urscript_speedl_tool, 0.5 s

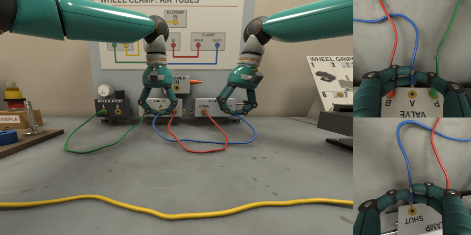R 178 82 430, -18 98 10, -98 -17 -4, 5, tips 0 -14 130, 12 7 130, -12 10 131. L -55 83 429, 1 100 8, -100 0 4, 6, tips 0 13 130, 12 -9 130, -12 -11 131. Base. Head 0 12. Camera 136, 0 21 98, 100 0 0

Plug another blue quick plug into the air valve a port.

speedl(in_tool([-0.004, 0.000, 0.004, -0.01, 0.00, -0.03]), a=5) # right
rq_move(255) # right
set_thumb([0.000, 0.000, 0.000]) # right
set_index([0.000, 0.000, 0.000]) # right
set_middle([0.000, 0.000, 0.000]) # right
speedl(in_tool([-0.005, 0.001, 0.002, 0.00, 0.00, 0.02]), a=5) # left
rq_move(255) # left
set_thumb([0.000, -0.005, -0.005]) # left
set_index([0.000, 0.003, -0.002]) # left
set_middle([0.000, 0.002, -0.002]) # left
set_base([0.000, 0.000, 0.000])
set_head([0.00, 0.00])
